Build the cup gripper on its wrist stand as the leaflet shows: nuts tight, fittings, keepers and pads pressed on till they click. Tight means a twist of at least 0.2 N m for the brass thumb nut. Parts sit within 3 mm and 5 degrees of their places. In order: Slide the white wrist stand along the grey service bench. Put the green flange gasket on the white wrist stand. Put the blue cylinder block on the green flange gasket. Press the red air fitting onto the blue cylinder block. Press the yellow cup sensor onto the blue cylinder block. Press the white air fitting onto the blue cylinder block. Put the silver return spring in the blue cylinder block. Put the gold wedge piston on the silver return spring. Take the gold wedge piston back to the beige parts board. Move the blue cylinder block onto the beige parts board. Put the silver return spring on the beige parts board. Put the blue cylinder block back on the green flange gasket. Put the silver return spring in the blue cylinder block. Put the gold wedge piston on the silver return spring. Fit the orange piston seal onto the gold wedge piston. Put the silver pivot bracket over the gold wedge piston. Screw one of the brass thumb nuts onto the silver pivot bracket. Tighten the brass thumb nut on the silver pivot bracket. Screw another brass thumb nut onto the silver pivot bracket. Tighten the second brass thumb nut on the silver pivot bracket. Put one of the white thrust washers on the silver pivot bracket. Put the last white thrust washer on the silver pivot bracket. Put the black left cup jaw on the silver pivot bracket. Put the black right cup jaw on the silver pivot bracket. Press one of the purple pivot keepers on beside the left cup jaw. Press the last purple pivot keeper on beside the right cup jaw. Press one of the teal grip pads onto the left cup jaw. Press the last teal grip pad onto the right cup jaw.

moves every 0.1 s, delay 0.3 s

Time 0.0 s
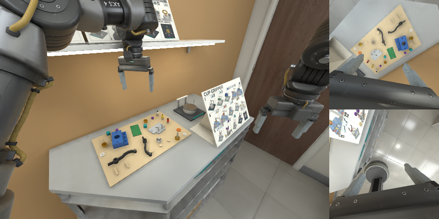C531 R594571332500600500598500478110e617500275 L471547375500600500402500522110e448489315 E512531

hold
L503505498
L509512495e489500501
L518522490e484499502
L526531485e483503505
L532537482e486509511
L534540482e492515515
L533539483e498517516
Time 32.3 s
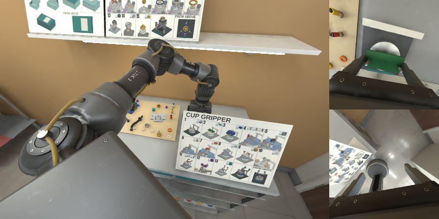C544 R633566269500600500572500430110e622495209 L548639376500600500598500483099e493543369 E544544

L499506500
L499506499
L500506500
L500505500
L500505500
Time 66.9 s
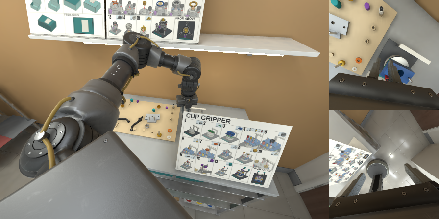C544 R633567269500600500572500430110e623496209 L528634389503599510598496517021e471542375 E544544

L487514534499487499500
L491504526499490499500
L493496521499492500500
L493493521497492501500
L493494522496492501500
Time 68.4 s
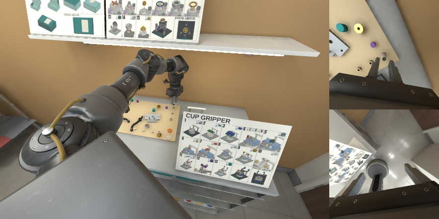C544 R633567269500600500572500430110e623496209 L517643420500600500583500555025e480553374 E544544

L499515500
L499512500
L500507500
L500503500
hold
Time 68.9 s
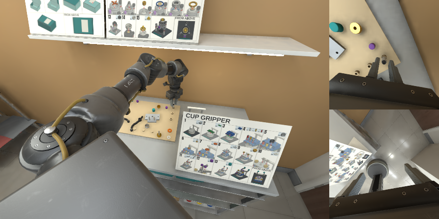C544 R633567269500600500572500430110e623496208 L516649420500600500583500555025e481558373 E544544

hold
L500500500500500500475
hold
hold
hold
hold
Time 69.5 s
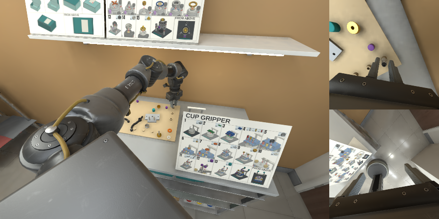C544 R633567269500600500572500430110e623496209 L516651420500600500583500555025e482558373 E544544

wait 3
L500491500
L500483499
L499483498501501500500
L500489494501502500500
L501495485503504500500
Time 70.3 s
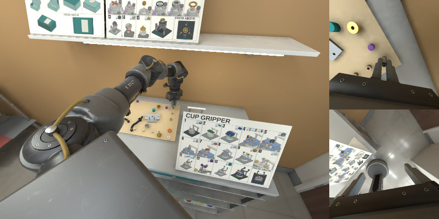C544 R633567269500600500572500430110e623496208 L516650420500600500584500555012e482558373 E544544

L502497476504507499500e470485506
L505493463504512499500e469484505
L508487454503515500500e476482503
L513482449503516500500
L517480449502516501500
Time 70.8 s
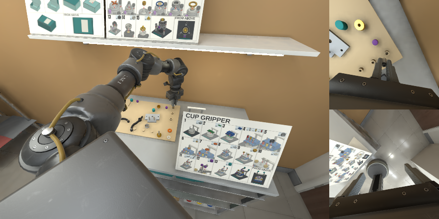C544 R633567269500600500572500430110e623496208 L517644413501600505588497548012e469549376 E544544

L521479452502516501500
L523478458502515501500
L521476468501512501500
L518472477500509501500
L516473482500507501500e517476493
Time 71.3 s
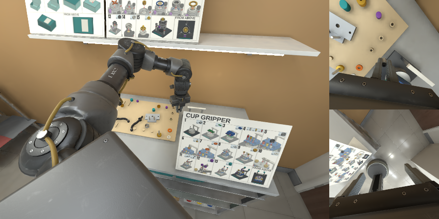C544 R633567269500600500572500430110e623496209 L523636391503599510597495525012e467543376 E544544

L518478484501507501500e521473491
L526488481501510501500e529482490
L535499477500512502500
L541512476496514502500
L542520477492514503500
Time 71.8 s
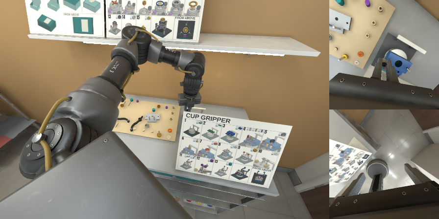C544 R633567269500600500572500430110e623496208 L533623378503599512600496508012e475532373 E544544

L533524483491511502500
L521523489493507501500
L509518495
L502511499499501500500
hold
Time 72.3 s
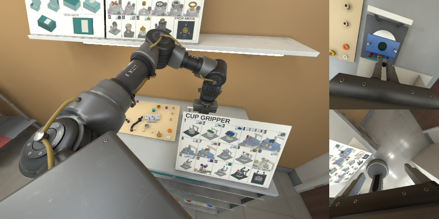C544 R633567269500600500572500430110e623496209 L552631366500600502599500485012e496538366 E544544

L499501500
hold
hold
L500500500
hold
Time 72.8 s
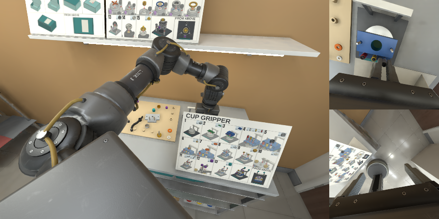C544 R633567269500600500572500430110e623496209 L554635366500600500599500483012e498540366 E544544

L500500500
L500501500
L500503500
L500505500
L500505500
L500505500
L500505500
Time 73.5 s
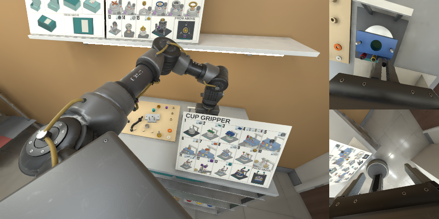C544 R633567269500600500572500430110e623496209 L554635366500600500599500483012e498541366 E544544

L500505500
L500504500
L500504500
L500504500
L500504500
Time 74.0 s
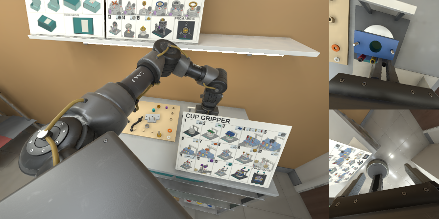C544 R633567269500600500572500430110e623496209 L554638366500600500599500483012e498543366 E544544

hold
hold
L500502500
L500501500
L500499500
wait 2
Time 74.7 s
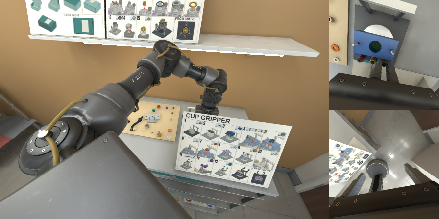C544 R633567269500600500572500430110e623496209 L554638366500600500599500483012e499543366 E544544

hold
hold
L500499500500500500515
L500499500500500500509
hold
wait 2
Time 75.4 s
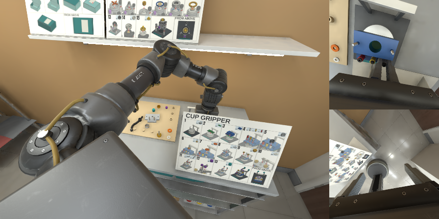C544 R633567269500600500572500430110e623496208 L554638366500600500599500483023e498543366 E544544

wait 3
L500490500
L499481500
L493477502500503500500e492481501
L484479503500507500500
L471484508500513500500
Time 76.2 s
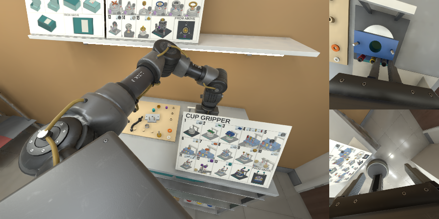C544 R633567269500600500572500430110e623496208 L554637366500600500599500483021e498542366 E544544

L460492511500519500500
L451500513500523500500
L449505512500524500500
L454512509500522500500
L463517507500518501517
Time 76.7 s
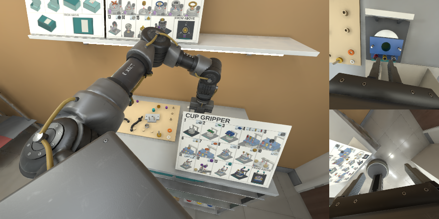C544 R633567269500600500572500430110e623496209 L543628369500600500594500467021e487534370 E544544

L472522504500513501500e480508505
L477523503500511500500e484510504
L470519503500513500500e474514505
L460512504500518500500e461514505
L451508505500522500500e452511503
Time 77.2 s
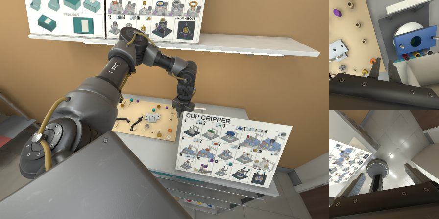C544 R633567269500600500572500430110e623496209 L522636373500600500576500435034e468536375 E544544

L447506505500524500500e447513500
L445505504500525500500e445512496
L446505502500525500500e444509493
L448508501500524500500e446513490
L450510500500523500500e450516487
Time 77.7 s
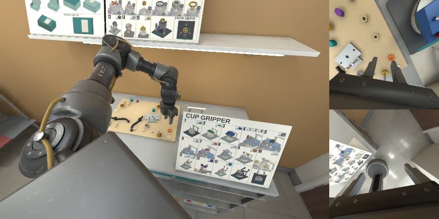C544 R633567269500600500572500430110e623496208 L499641376500600500549500413038e443543376 E544544

L458512499500519501500e460513489
L470509499500514500500
L481507499500509500500
L489505499500505501500
L497501500
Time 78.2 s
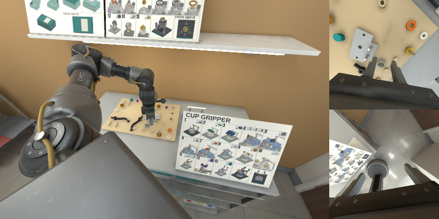C544 R633567269500600500572500430110e623496209 L477645377501600500515500401038e423548372 E544544

hold
L500500500
hold
hold
L500508500
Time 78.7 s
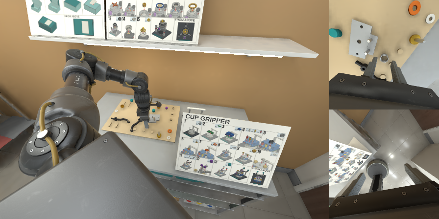C544 R633568269500600500572500430110e623497208 L471649376500600500506500400038e418551370 E544544

L500515500
L499516500
L500511500
L499506500
L500502499
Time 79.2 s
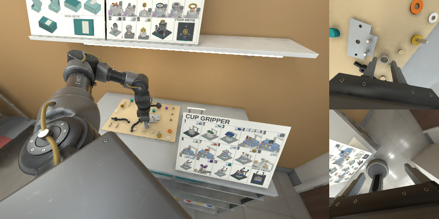C544 R633568269500600500572500430110e624497209 L471652377500600500506500400038e419552370 E544544

hold
L500499499500500500461
L500499500
hold
hold
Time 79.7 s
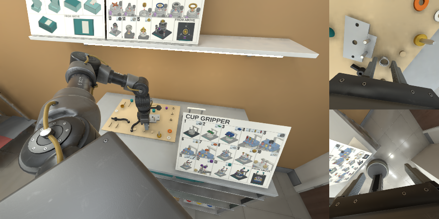C544 R633568269500600500572500430110e624497209 L471655376500600500506500400038e420553371 E544544

hold
hold
L503490501
L508480503501500499500
L520472507503498499500
L533470510505496499500
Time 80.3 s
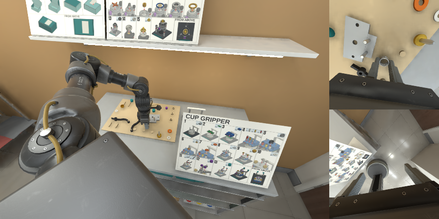C544 R633568269500600500572500430110e624497208 L471655376500600500506500400026e420553371 E544544

L546474510505495499500
L554482508504494499500e549486513
L557488505503494499500
L558490503503494499500
L557489500502494499500
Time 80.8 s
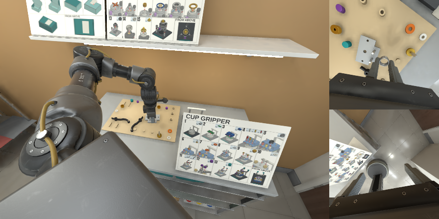C544 R633568269500600500572500430110e624497209 L484642380502600506511506401026e428548373 E544544

L556488498502494499500
L553483497502494499500
L550478497502494498500
L543475497502496498500e540480493
L536478497502497499500e536476491
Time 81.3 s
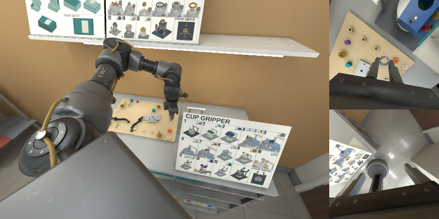C544 R633568269500600500572500430110e623496208 L515635381502599511523510403026e461542376 E544544

L535491496500496500500e536486491
L536506495497496500500
L532517495494496501500
L526520496493497501500
L519512497493498501500
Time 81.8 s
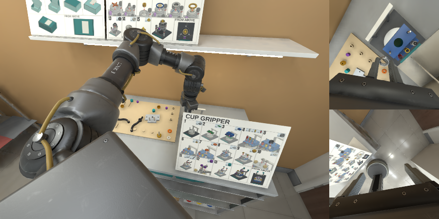C544 R633568269500600500572500430110e624497209 L534627379503599513530511405026e477535373 E544544

L514503497494499500500
L509499497
L504502498498499500500
L502502499
hold
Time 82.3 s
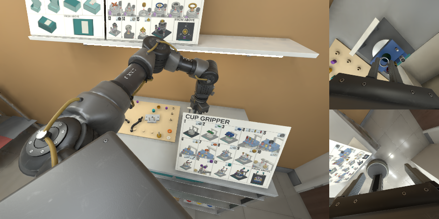C544 R633569269500600500572500430110e623497208 L547633377500600502534501406025e490541369 E544544

hold
hold
hold
hold
L500500500501500499500
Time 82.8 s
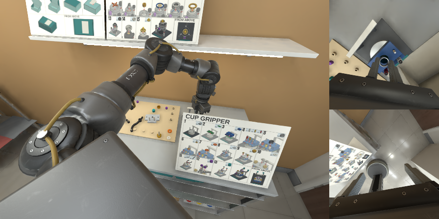C544 R633568269500600500572500430110e623497208 L548634376500600500535500406025e492542369 E544544

L500500501502500493500
L500500501504500486500
L499500501505500481500
L499499500506500480500
L500498500506500480500
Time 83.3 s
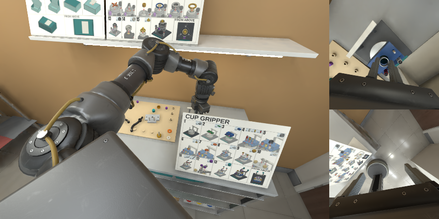C544 R633569269500600500572500430110e623497209 L548634377509600503535500406025e484542372 E544544

L501497500505500482500
L500498500503500488500
hold
L500502500
L501504500
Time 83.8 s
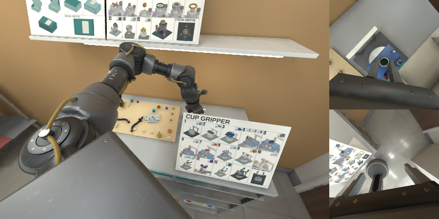C544 R633568269500600500572500430110e624497208 L548633377538592511534497406025e467547376 E544544

L500505500
L500504500
L500503500
L500503500
L500503500
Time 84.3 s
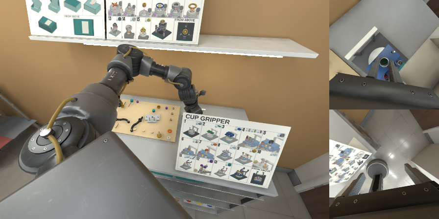C544 R633568269500600500572500430110e623497208 L548635377540591511534497406025e464549377 E544544

L500503500
hold
L500503500500500500515
L500503500499500500509
hold
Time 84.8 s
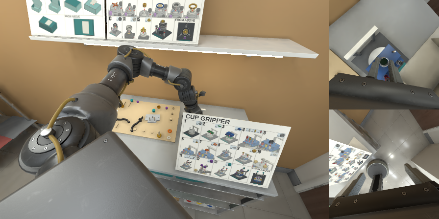C544 R633568269500600500572500430110e624497209 L548636377540591512534497406025e464549377 E544544

L500500500
hold
hold
hold
L500492500
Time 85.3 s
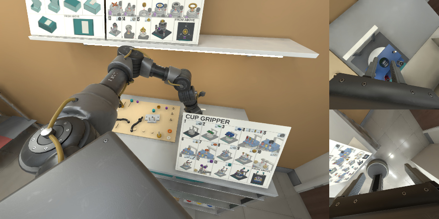C544 R633568269500600500572500430110e624497208 L548636377540591511534496406034e464550377 E544544

L499486500
L496487500500500501500e497489500
L492493500500500502500e496492500
L488493500500500502500e493492500
L484492501499500503500e489492500
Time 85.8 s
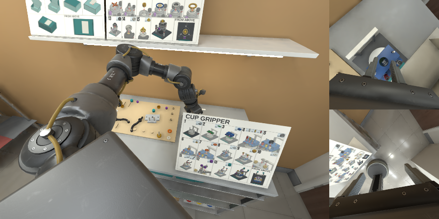C544 R633569269500600500572500430110e623497208 L548633377540591511534496406034e463548377 E544544

L478491502498501504500e485490500
L470496501498501506500
L464506499498501507500
L459516498498500508500
L454519495498501509500
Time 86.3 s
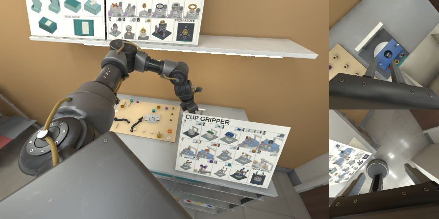C544 R633569269500600500572500430110e624497208 L540630377535593509534497406034e459544377 E544544

L449516492497501510500
L445514487497501511500
L445512482497501511487e477500497
L449512475497501511500e483498497
L455511471497501511500e489501498
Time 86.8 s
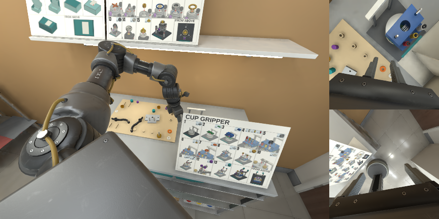C544 R633569269500600500572500430110e624497208 L517637375521598505533498406034e448545376 E544544

L465508472497501509500
L475506476498500507500
L485505484499500505500
L492503491499500503500
L497501496
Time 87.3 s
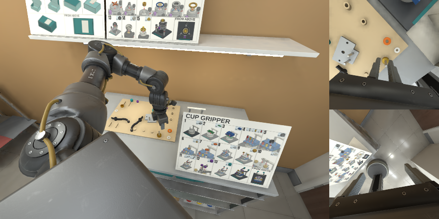C544 R633568269500600500572500430110e623496208 L494641363504600501532500405021e439545376 E544544

hold
hold
hold
L500507500
L500515500
L500520500
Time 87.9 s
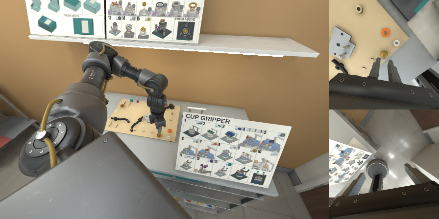C544 R633568269500600500572500430110e623496208 L491642359500600500532500405021e439546376 E544544

L500519500
L500515500
L500509500
L500504500
hold
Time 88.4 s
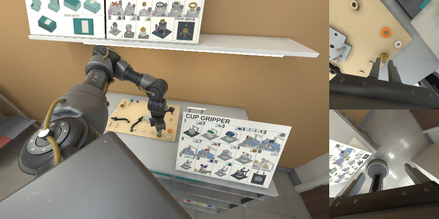C544 R633568269500600500572500430110e623496208 L491649359500600500532500405021e440550376 E544544

hold
L500500500500500500478
hold
hold
hold
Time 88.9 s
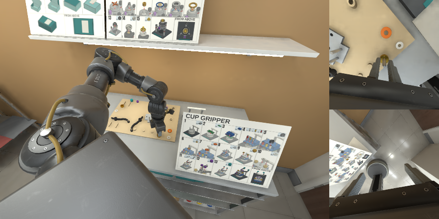C544 R633568269500600500572500430110e623496208 L491651360500600500532500405021e441551376 E544544

hold
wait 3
L502490502
L506482506501500500500
L515479516503500500500e511485501
L524482524505500500500e520485502
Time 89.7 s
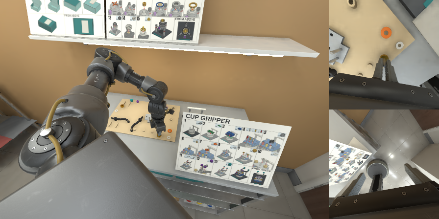C544 R633568269500600500572500430110e623496208 L491651360500600500532500405009e441551376 E544544

L536484530506499499500e530487502
L544486530506499499500e536489502
L550484526505499499500e541489501
L551481519503499499500e545488498
L547474512503499499500e539484496
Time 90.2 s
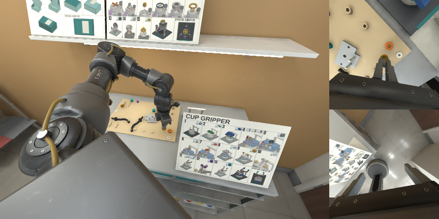C544 R633568269500600500572500430110e624497209 L500643368501600505532505405009e448545377 E544544

L541466508e533480494
L531464504502500499500e523479494
L524470502e522476492
L526484501501499500500e527481491
L531499501e533493491
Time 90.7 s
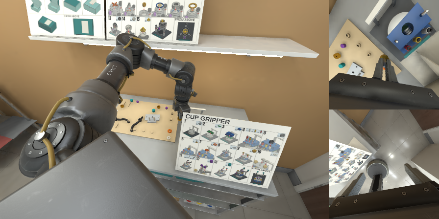C544 R633568269500600500572500430110e623497208 L526630378502599511534510406009e470536375 E544544

L532515499497500500500
L528525498494500501500
L521523497493500501500
L514517497494500501500
L509506498495500501500
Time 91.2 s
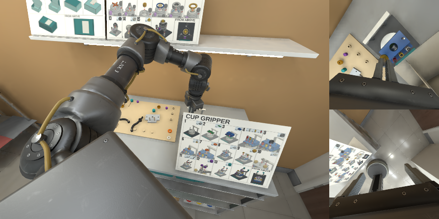C544 R633568269500600500572500430110e623497209 L540627378502600510534508406009e485535371 E544544

L509492499496500500500
L506492498
L503498498499500500500
L501501499
hold
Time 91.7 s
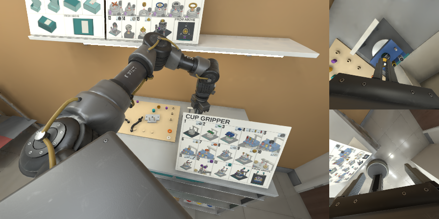C544 R633568269500600500572500430110e623497208 L547631376500600501534501406009e491537368 E544544

L500501501
hold
hold
L500499500501500496500
L501499500504500489500
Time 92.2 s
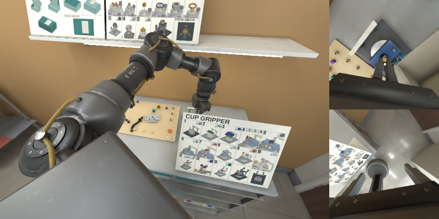C544 R633568269500600500572500430110e623497208 L548631376500600500534500406009e492538368 E544544

L500500501505500483500
L500499500506500481500
L500498500506500480500
L501497500506500480500
L501498500504500484500
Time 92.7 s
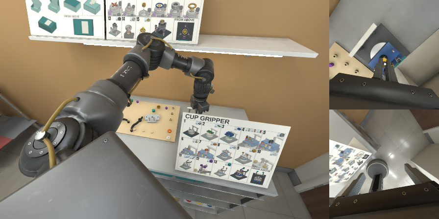C544 R633568269500600500572500430110e623497209 L548631377513599504534500406009e482539372 E544544

L501498499502500492500
L500501500
L501503500
L500505500
L500505500
